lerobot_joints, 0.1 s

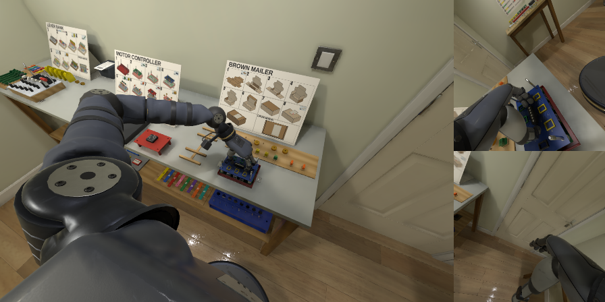R joints -8 65 54 127 79 -105 16, 357 -452 331, 0 0 -100, 100 0 0, 96, tips 15 -12 123, 21 106 124, 4 106 125, -13 107 122, -28 104 102. L joints 63 68 -86 103 107 -46 -58, 455 255 53, 1 0 -100, -22 97 0, 48, tips 15 -15 124, 24 -78 125, 6 -79 125, -10 -41 64, -22 -40 58. Torso joints 735. Base. Head 38 50. Camera 110 48 622, 50 40 -77, 62 -78 0
{"right_j1.pos": -8.1, "right_j2.pos": 64.6, "right_j3.pos": 53.8, "right_j4.pos": 126.8, "right_j5.pos": 79.0, "right_j6.pos": -105.0, "right_j7.pos": 15.9, "right_grip.pos": 100, "right_thumb_x.pos": 14.9, "right_thumb_y.pos": -12.0, "right_thumb_z.pos": 123.1, "right_index_x.pos": 21.1, "right_index_y.pos": 105.6, "right_index_z.pos": 124.2, "right_middle_x.pos": 3.9, "right_middle_y.pos": 106.2, "right_middle_z.pos": 125.3, "right_ring_x.pos": -12.6, "right_ring_y.pos": 106.7, "right_ring_z.pos": 121.6, "right_little_x.pos": -28.2, "right_little_y.pos": 104.4, "right_little_z.pos": 102.2, "left_j1.pos": 62.7, "left_j2.pos": 67.6, "left_j3.pos": -86.2, "left_j4.pos": 102.6, "left_j5.pos": 106.8, "left_j6.pos": -45.6, "left_j7.pos": -57.6, "left_grip.pos": 50, "left_thumb_x.pos": 15.1, "left_thumb_y.pos": -14.8, "left_thumb_z.pos": 124.1, "left_index_x.pos": 24.1, "left_index_y.pos": -77.7, "left_index_z.pos": 125.1, "left_middle_x.pos": 6.2, "left_middle_y.pos": -78.5, "left_middle_z.pos": 125.3, "left_ring_x.pos": -10.1, "left_ring_y.pos": -40.6, "left_ring_z.pos": 64.0, "left_little_x.pos": -21.7, "left_little_y.pos": -39.7, "left_little_z.pos": 58.1, "t1.pos": 735.0, "forward.pos": 0.0, "left.pos": 0.0, "turn_left.pos": 0.0, "pan.pos": 38.4, "tilt.pos": 50.4}

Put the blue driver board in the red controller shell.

{"right_j1.pos": -8.1, "right_j2.pos": 64.6, "right_j3.pos": 53.9, "right_j4.pos": 126.8, "right_j5.pos": 79.0, "right_j6.pos": -105.0, "right_j7.pos": 15.9, "right_grip.pos": 100, "right_thumb_x.pos": 14.9, "right_thumb_y.pos": -11.9, "right_thumb_z.pos": 123.1, "right_index_x.pos": 21.1, "right_index_y.pos": 105.6, "right_index_z.pos": 124.3, "right_middle_x.pos": 3.9, "right_middle_y.pos": 106.2, "right_middle_z.pos": 125.3, "right_ring_x.pos": -12.6, "right_ring_y.pos": 106.7, "right_ring_z.pos": 121.6, "right_little_x.pos": -28.2, "right_little_y.pos": 104.3, "right_little_z.pos": 102.2, "left_j1.pos": 63.2, "left_j2.pos": 67.9, "left_j3.pos": -85.9, "left_j4.pos": 103.2, "left_j5.pos": 106.8, "left_j6.pos": -46.2, "left_j7.pos": -57.1, "left_grip.pos": 50, "left_thumb_x.pos": 15.2, "left_thumb_y.pos": -14.6, "left_thumb_z.pos": 124.1, "left_index_x.pos": 24.1, "left_index_y.pos": -77.0, "left_index_z.pos": 125.2, "left_middle_x.pos": 6.2, "left_middle_y.pos": -78.6, "left_middle_z.pos": 125.2, "left_ring_x.pos": -10.1, "left_ring_y.pos": -40.6, "left_ring_z.pos": 65.8, "left_little_x.pos": -20.8, "left_little_y.pos": -39.8, "left_little_z.pos": 59.0, "t1.pos": 735.1, "forward.pos": 0.0, "left.pos": 0.0, "turn_left.pos": 0.0, "pan.pos": 38.2, "tilt.pos": 50.4}
